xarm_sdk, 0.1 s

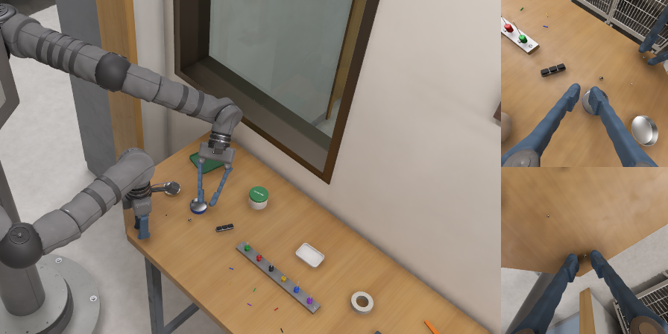R 533 -68 23, 2 -3 -100, 55 -83 4, 21. L 681 66 41, 0 -70 -71, -100 0 0, 16. Camera 935 -990 1386, -9 67 -74, 97 22 8
right.set_servo_cartesian([533.1, -67.9, 23.0, 177.9, 0.1, 33.6])
right.set_gripper_position(146)
left.set_servo_cartesian([681.4, 66.3, 41.3, 179.9, -44.8, -90.2])
left.set_gripper_position(109)

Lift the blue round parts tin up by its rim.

right.set_servo_cartesian([533.4, -67.5, 9.5, 177.9, -0.2, 33.6])
left.set_servo_cartesian([680.9, 62.9, 24.2, 180.0, -44.8, -90.2])
